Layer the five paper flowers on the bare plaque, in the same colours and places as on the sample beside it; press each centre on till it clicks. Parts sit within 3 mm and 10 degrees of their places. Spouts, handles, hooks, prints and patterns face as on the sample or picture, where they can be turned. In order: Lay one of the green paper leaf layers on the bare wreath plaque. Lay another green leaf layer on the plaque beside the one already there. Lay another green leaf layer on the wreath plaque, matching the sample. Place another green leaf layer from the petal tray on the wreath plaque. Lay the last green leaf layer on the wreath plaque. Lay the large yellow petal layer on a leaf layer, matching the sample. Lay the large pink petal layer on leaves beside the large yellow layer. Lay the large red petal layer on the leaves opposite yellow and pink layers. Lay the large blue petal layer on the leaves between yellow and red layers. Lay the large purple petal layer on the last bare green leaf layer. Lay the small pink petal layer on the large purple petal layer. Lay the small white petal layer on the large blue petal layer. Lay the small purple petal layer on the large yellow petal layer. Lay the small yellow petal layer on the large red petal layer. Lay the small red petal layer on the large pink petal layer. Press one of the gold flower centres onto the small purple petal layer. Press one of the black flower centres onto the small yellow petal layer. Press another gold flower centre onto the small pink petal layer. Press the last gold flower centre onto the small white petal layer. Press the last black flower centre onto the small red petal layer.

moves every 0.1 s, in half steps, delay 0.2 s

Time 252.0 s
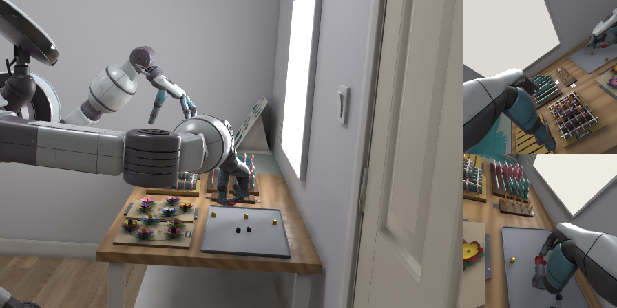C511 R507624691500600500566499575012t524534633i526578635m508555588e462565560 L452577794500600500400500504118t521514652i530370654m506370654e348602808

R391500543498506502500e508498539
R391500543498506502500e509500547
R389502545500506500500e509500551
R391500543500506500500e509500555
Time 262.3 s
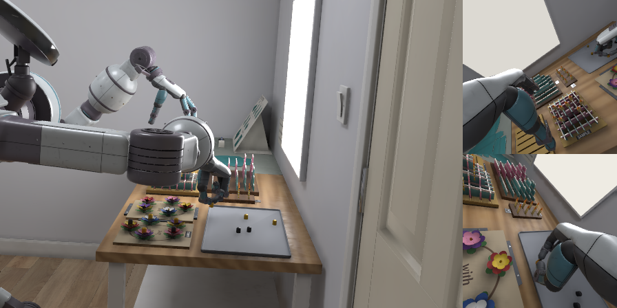C511 R495626698500600500572500569000t524542634i527569636m509555579e463566565 L452577794500600500400500504118t521514652i530370654m506370654e348602808

R400496496500488500500e497496488
R394502497500488502500e498500492
R394500497500488502500e498500496
R394502497500488502500e500502500
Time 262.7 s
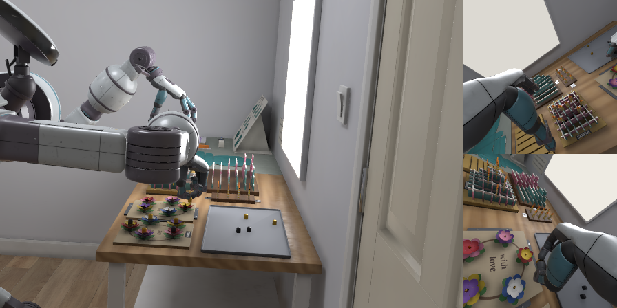C511 R476623697501600500567499575000t524542634i527569636m509555579e462564562 L452577794500600500400500504118t521514652i530370654m506370654e348603808

R396500498500488502500e502500504
R406504496498488502500e504502506
R422504497498490502500e503504508
R444508499500494502500e502506508
